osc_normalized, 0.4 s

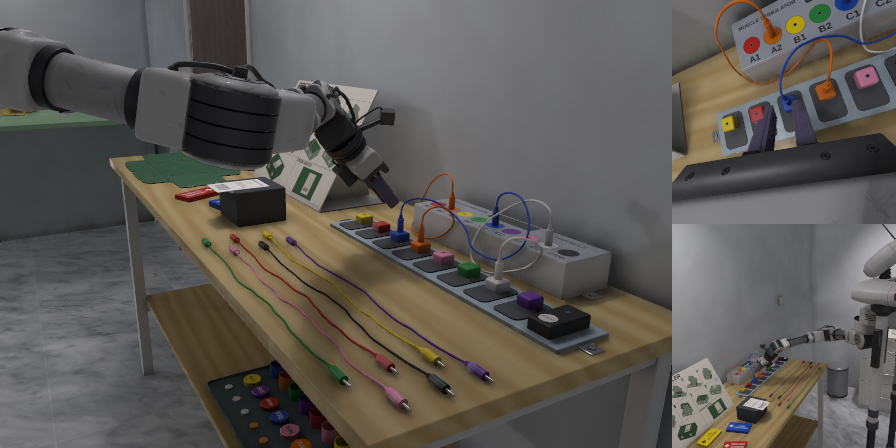R 844 219 98, 61 19 -76, 18 -98 -10, 22. Base. Camera 536 -773 368, 20 93 -30, 98 -21 0

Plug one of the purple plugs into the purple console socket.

[-0.115, -0.005, 0.149, 0.183, 0.322, -0.269, 0.61, 0.000, 0.000, 0.000]
